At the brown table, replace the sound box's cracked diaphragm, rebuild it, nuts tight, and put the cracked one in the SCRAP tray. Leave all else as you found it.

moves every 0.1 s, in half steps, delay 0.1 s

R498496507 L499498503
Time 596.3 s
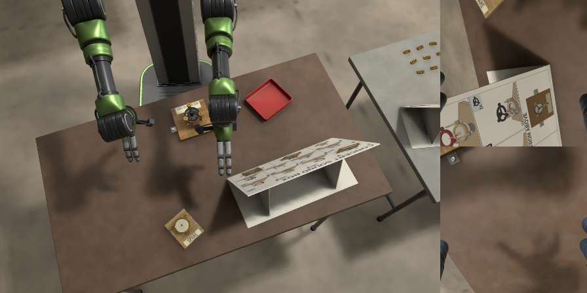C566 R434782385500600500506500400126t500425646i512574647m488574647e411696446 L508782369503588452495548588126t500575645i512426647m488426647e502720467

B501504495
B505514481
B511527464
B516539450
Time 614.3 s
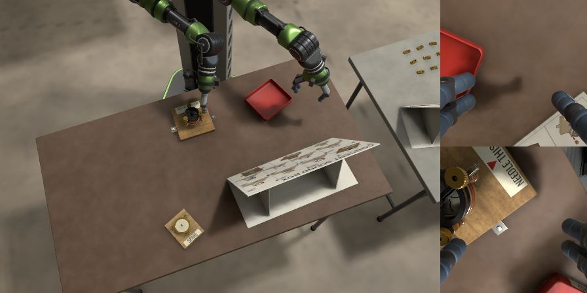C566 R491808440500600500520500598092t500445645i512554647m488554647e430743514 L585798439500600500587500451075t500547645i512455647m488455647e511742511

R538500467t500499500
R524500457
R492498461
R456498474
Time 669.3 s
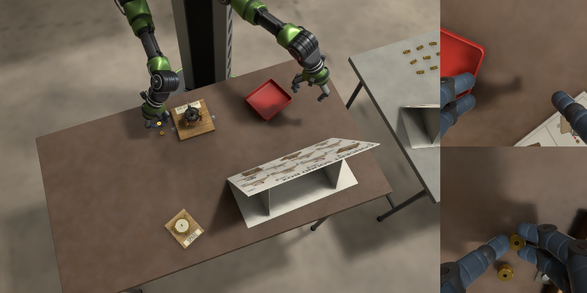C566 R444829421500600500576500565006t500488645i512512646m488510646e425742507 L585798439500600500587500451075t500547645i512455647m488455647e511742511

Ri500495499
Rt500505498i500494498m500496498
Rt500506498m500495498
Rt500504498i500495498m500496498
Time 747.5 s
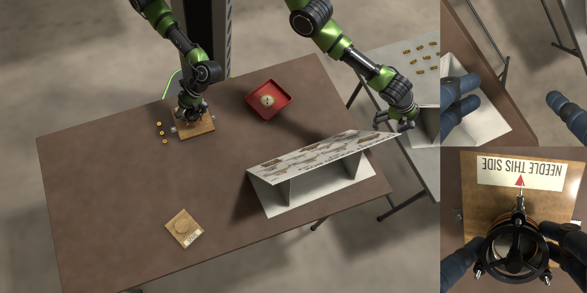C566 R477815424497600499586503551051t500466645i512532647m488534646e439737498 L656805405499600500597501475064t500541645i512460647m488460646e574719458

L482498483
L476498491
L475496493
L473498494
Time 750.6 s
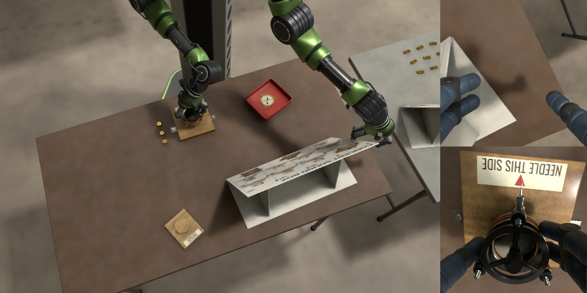C566 R477815424497600499586503551051t500466645i512532647m488534646e439737498 L634805393500600500597500475064t500541645i512460647m488459647e559728459

R499500503501498502500t500498500i500501500m500501500 L517494520
Rt500497500i500503500m500503500 L524492535m500501500
R499498503t500497500i500504500m500504500 L516488550
Rt500496500i500507500m500505500 L498484561
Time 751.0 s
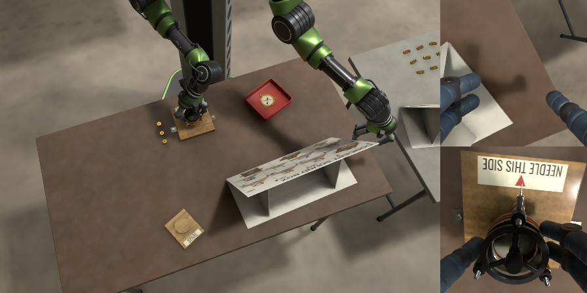C566 R477816424496600499586504552056t500463645i512534647m488537646e440737498 L637804397500600500597500475064t500541645i512460647m488459647e559729461

R499492503499502498500i500505500m500503500 L479480574
R497488503500502494500 L465476582
R496476501501502491500 L460474586
R496464501 L458476587
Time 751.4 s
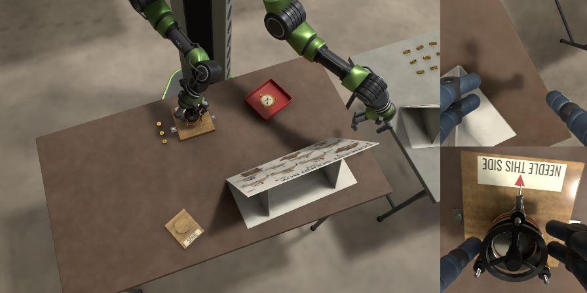C566 R477814425498600499586502551063t500460645i512539647m488540646e438738499 L634801410500600500597500475064t500541645i512460647m488459647e550737473

R498456501 L462478579
R499452503 L467482569
R501456502 L475486552
R499466503 L480490538
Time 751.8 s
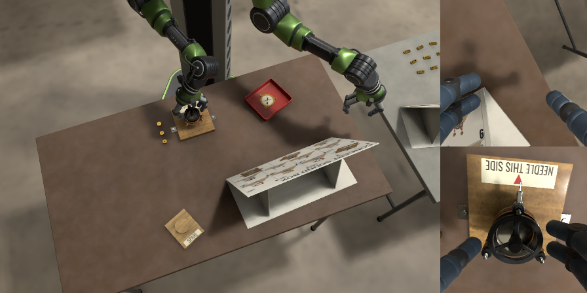C566 R477807424500600500586500551063t500460645i512539647m488540646e437738500 L627797423500600500597500475064t500541645i512460647m488459647e542741482

R499480503 L488492523
R499490503 L493494513
hold
hold
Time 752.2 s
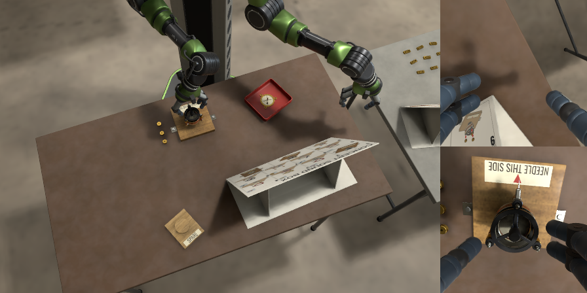C566 R477803424500600500586500551063t500460645i512540647m488540646e437738500 L626796427500600500597500475064t500541645i512460647m488459647e540742484

hold
hold
R489498499t500504500i500496500m500496500
R480498496500498500500t500512500i500488500m500488500
R463498491500494500500t500512500i500488500m500488500
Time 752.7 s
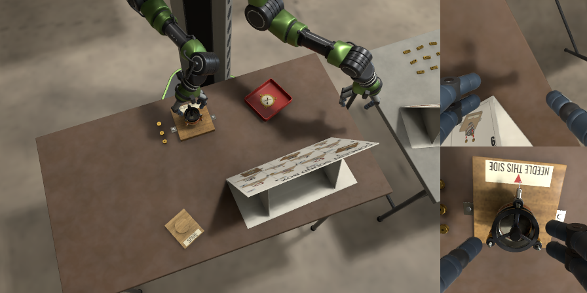C566 R476803424500600500586500551060t500461645i512538647m488538646e437738500 L626796427500600500597500475064t500541645i512460647m488459647e540742484

R450500487500492500500t500512500i500488500m500488500
R433500479500490500500t500512500i500488500m500488500
R418498473500488500500t500502500i500498500m500498500
R407498471500486500500t500506498i500495499m500496499
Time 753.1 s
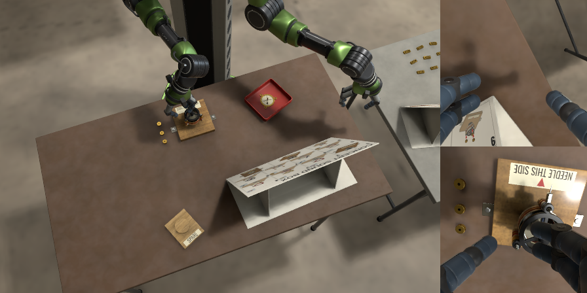C566 R465803420500600500583500556029t500477646i512523647m488523647e432740502 L626796427500600500597500475064t500541645i512460647m488459647e540742484

R404500469498486501500t500501500i500499500m500499500
R414510473498486501500t500504499i500496499m500497499
R428522479498488501500t500506499i500495499m500495499
R450540487t500499500i500500501m500501500
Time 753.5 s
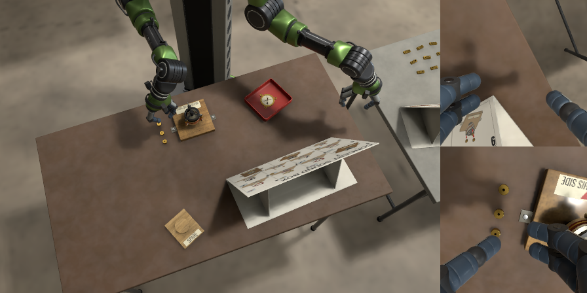C566 R449805415500600500578500563023t500481644i512520646m488521646e426741504 L625796427500600500597500475064t500541645i512460647m488459647e540742484

R468556493t500501500i500499500m500499500
R485564499t500498501m500499501
R494560500t500501500m500499500
R499546503t500504499i500496499m500497499
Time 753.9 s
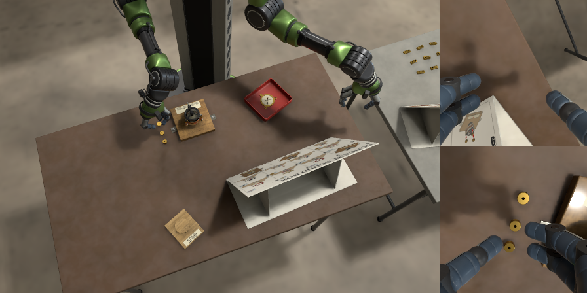C566 R445815414500600500577500564022t500480645i512519646m488520646e426741503 L626796427500600500597500475064t500541645i512460647m488459647e540742484

R499530503500498500500t500507498i500495499m500496499
R499514503i500495499
Rt500498501i500501501m500501501
R499500503t500494502i500504501
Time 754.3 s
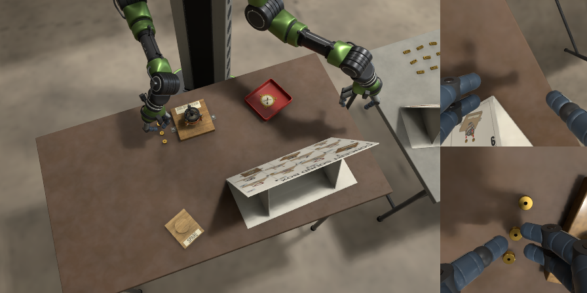C566 R445820414500600500576500565013t500486643i512515645m488517645e426741502 L626796427500600500597500475064t500541645i512460647m488459647e540742484

Ri500504501m500502501
Rt500497501
R499500503
R502506499
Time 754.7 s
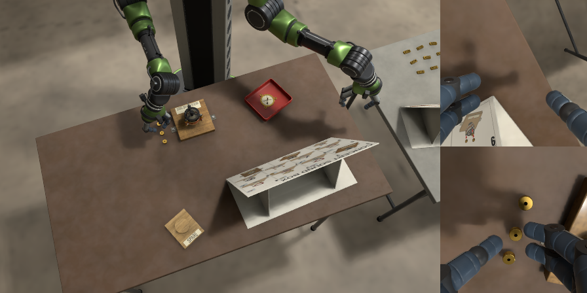C566 R445820414500600500576500565021t500480645i512518646m488519646e426741502 L626796427500600500597500475064t500541645i512460647m488459647e540742484

R503514497
R506526492
R505534490
R506534492
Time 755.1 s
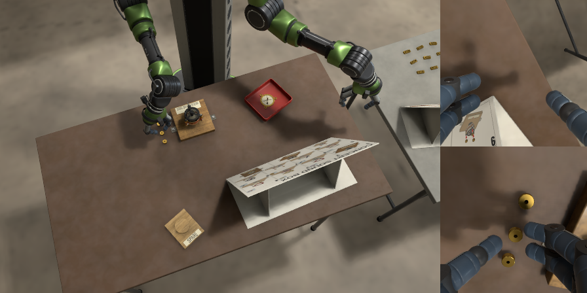C566 R446824412500600500576500565021t500480645i512519646m488519646e428740498 L626796427500600500597500475064t500541645i512460647m488459647e540742484

R501530497
R501522502
R499514503
hold
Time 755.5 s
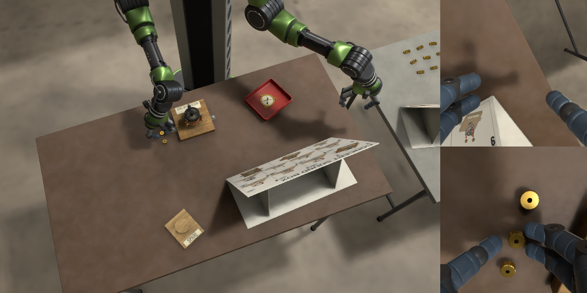C566 R447829411500600500576500565021t500480645i512519646m488519646e429739496 L626796427500600500597500475064t500541645i512460647m488459647e540742484

hold
hold
Rt500504500i500496500m500496500
hold
Rt500505500i500496500m500496500
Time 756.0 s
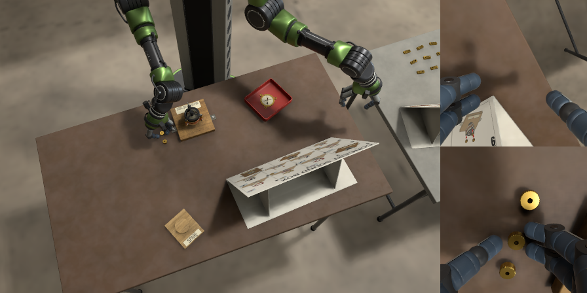C566 R447829411500600500576500565018t500482645i512517646m488517646e429739496 L626796427500600500597500475064t500541645i512460647m488459647e540742484

Rt500505500i500496500m500496500
Ri500496500m500496500
Rt500505500i500496500m500496500
R499502503t500502500i500495500m500495500
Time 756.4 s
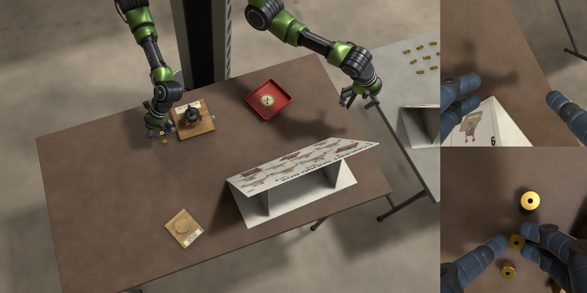C566 R447829411500600500576500565010t500486645i512513646m488513646e429739496 L626796427500600500597500475064t500541645i512460647m488459647e540742484

Rt500501500i500499500m500499500
Rt500503499i500498499m500498499
R499502503t500507497i500496498m500496498
R499498503t500508497i500494498m500495498
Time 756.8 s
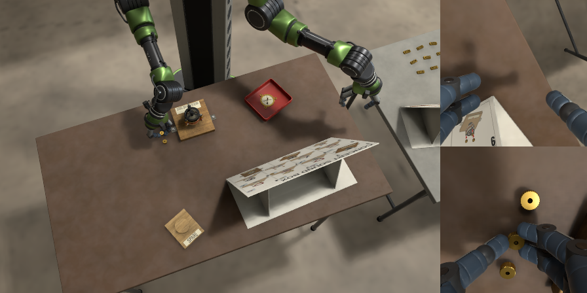C566 R447829411500600500576500565008t500487646i512512647m488512647e429739496 L626796427500600500597500475064t500541645i512460647m488459647e540742484

R499494503i500494498m500494498
R499484503
R499474503
R499458503
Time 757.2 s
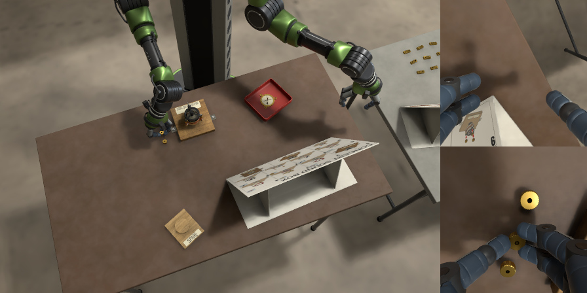C566 R447827411500600500576500565006t500488645i512512647m488511647e428739497 L626796427500600500597500475064t500541645i512460647m488459647e540742484

R499442503
R501424502
R499410503
R508408504
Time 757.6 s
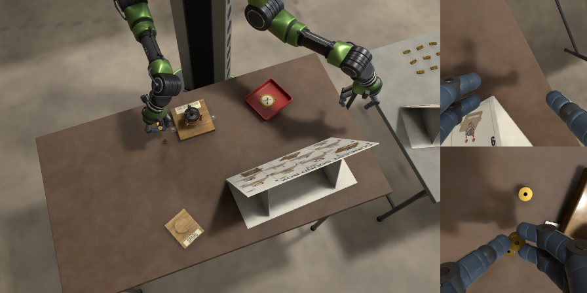C566 R447814412500600500576500565006t500488645i512512647m488511647e427740501 L626796427500600500597500475064t500541645i512460647m488459647e540742484

R521420508
R542442514500500500500
R567466521
R588484527
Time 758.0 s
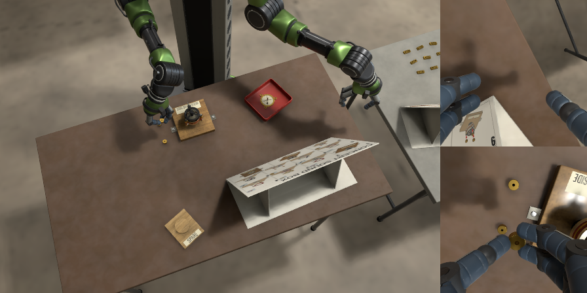C566 R452803413500600500576500565006t500488645i512512647m488511647e427741502 L626796427500600500597500475064t500541645i512460647m488459647e540742484

R606494531
R611498534
R609500533
R593500529
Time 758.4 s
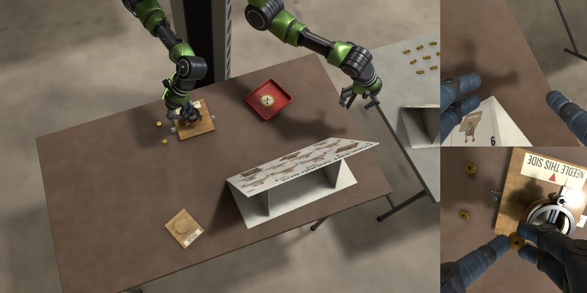C566 R471802418500600500576501565006t500488645i512512647m488511647e433739500 L626796427500600500597500475064t500541645i512460647m488459647e540742484

R574500523
R554502517
R533508513
R517510507
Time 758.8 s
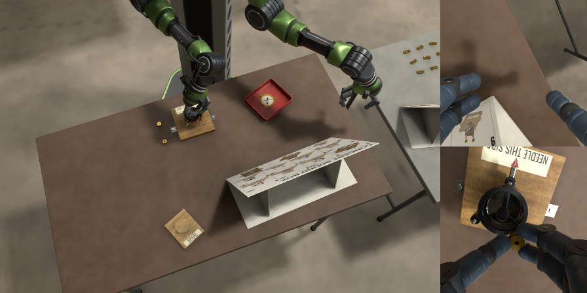C566 R484803422500600500576501565006t500488645i512512647m488511647e440737498 L626796427500600500597500475064t500541645i512460647m488459647e540742484

hold
hold
hold
R499502503
R499506503
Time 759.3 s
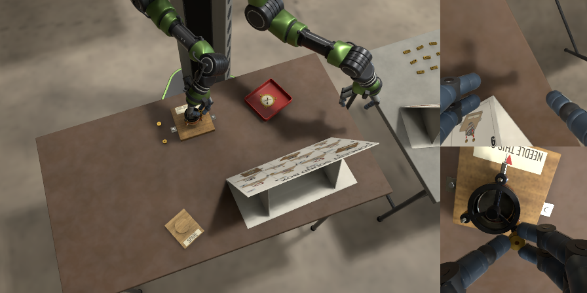C566 R485804422500600500576500565006t500488645i512512647m488511647e441736497 L626796427500600500597500475064t500541645i512460647m488459647e540742484

R499508503
R499510503
R499510503
R499508503
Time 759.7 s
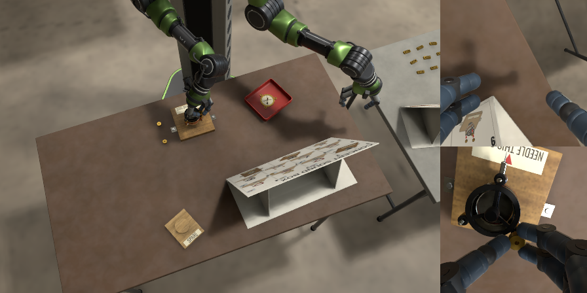C566 R485806422500600500576500565006t500488645i512512647m488511647e442736497 L626796427500600500597500475064t500541645i512460647m488459647e540742484

R499504503
hold
hold
hold
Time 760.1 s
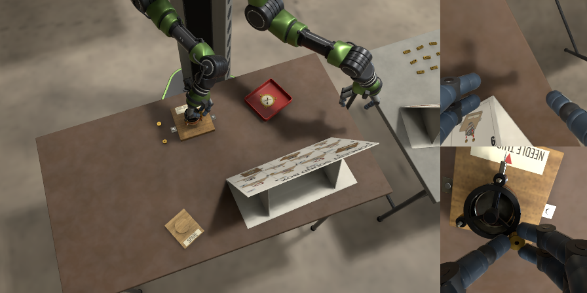C566 R485807422500600500576500565006t500488645i512512647m488511647e442736497 L626796427500600500597500475064t500541645i512460647m488459647e540742484

Rt500503499i500497499m500497499
R499498503t500501500i500501500m500501500
Rt500499500i500502500m500502500
Rt500498500i500503500m500503500
Rt500496499i500504500m500504500
Rt500494500i500505500m500506500
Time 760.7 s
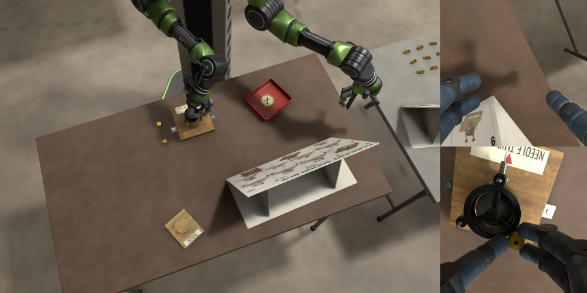C566 R485807422500600500576500565010t500486646i512513647m488513647e442736497 L626796427500600500597500475064t500541645i512460647m488459647e540742484

Rt500495500
hold
hold
Ri500501500
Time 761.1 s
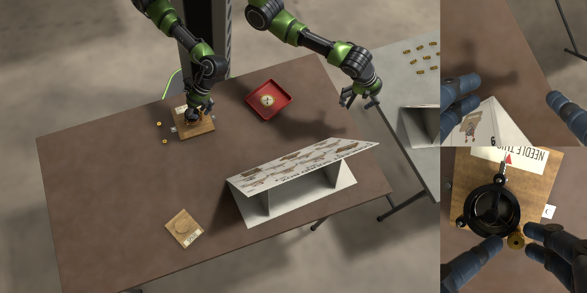C566 R485807422500600500576500565021t500480645i512518647m488519647e442736497 L626796427500600500597500475064t500541645i512460647m488459647e540742484

R499494503
R497484503
R490478503
R478478503
R457484503
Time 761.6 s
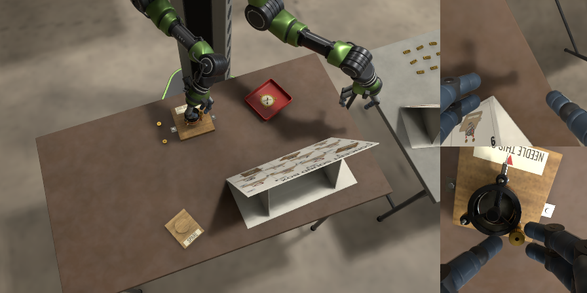C566 R484804422500600500576500565021t500480645i512519647m488519647e440737498 L626797427500600500597500475064t500541645i512460647m488459647e540742484

R436490503
R415496504
R397498505
R384500505
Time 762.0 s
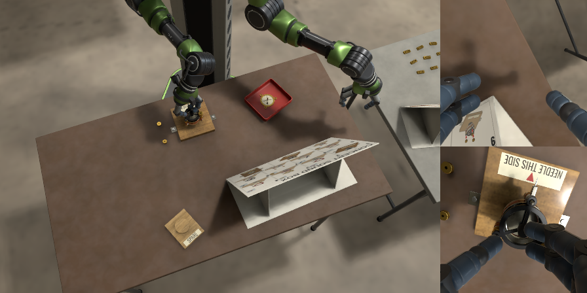C566 R473803422500600500576500565021t500480645i512519647m488519647e435739501 L626796427500600500597500475064t500541645i512460647m488459647e540742484

R378498505
R384502505
R397508505
R418524505
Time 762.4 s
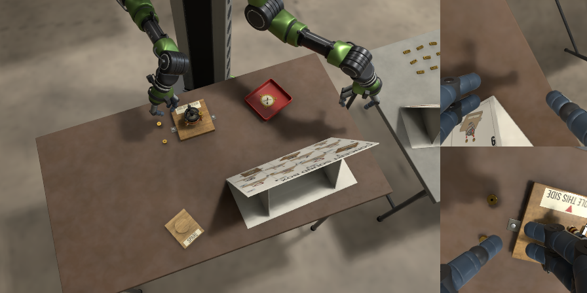C566 R452803423501600500576499565021t500480645i512519647m488519647e425743509 L625796427500600500597500475064t500541645i512460647m488459647e540742484

R442544504
R466562505
R484566503
R494558502
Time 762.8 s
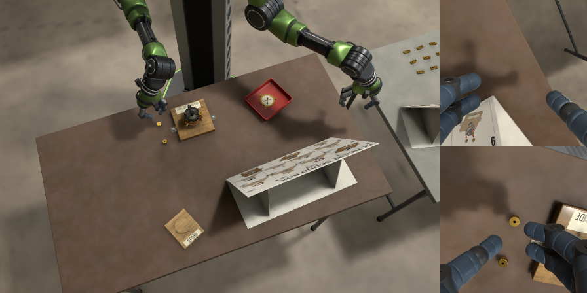C566 R442812423500600500576500565021t500480645i512519647m488519647e421743513 L626796427500600500597500475064t500541645i512460647m488459647e540742484

R498544501
R499528503
hold
hold
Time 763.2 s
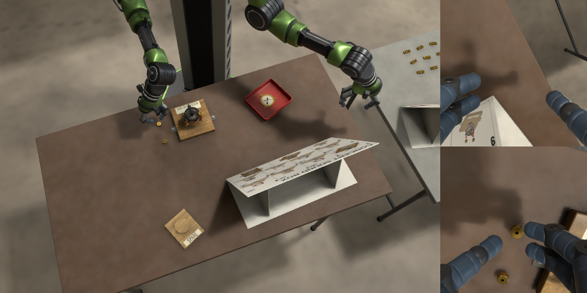C566 R442820423500600500576500565021t500480645i512519647m488519647e422743511 L626796427500600500597500475064t500541645i512460647m488459647e540742484

hold
R500506500
R503516497
R506528494
R506534494
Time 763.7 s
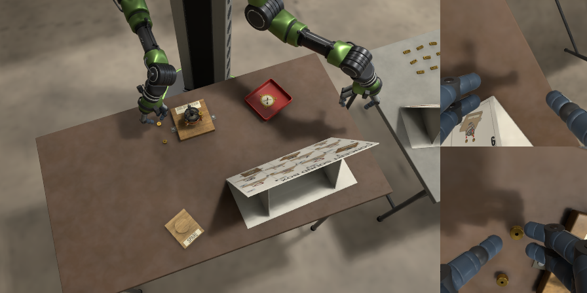C566 R442821423500600500576500565021t500480645i512519647m488519647e422743511 L626796427500600500597500475064t500541645i512460647m488459647e540742484

R505534496
R502528499
R501520502
R499514503
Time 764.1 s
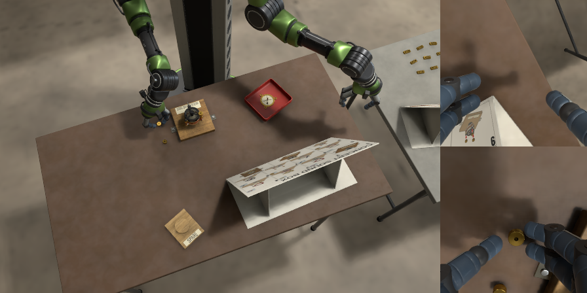C566 R443827422500600500576500565021t500480645i512519647m488519647e424742507 L626796427500600500597500475064t500541645i512460647m488459647e540742484

R499508503
hold
hold
Rt500504500i500496500m500496500
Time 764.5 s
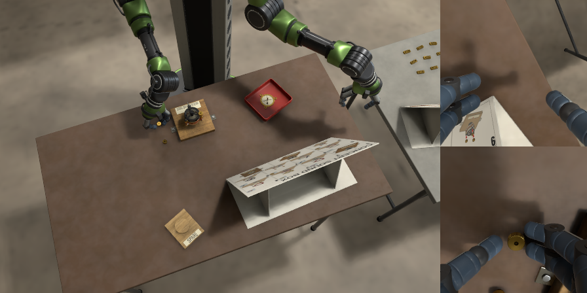C566 R443829422500600500576500565021t500481645i512519647m488519647e424742507 L626796427500600500597500475064t500541645i512460647m488459647e540742484

Rt500505500i500495500m500495500
Ri500495500m500495500
Rt500505500i500495500m500495500
Rt500505500i500495500m500495500
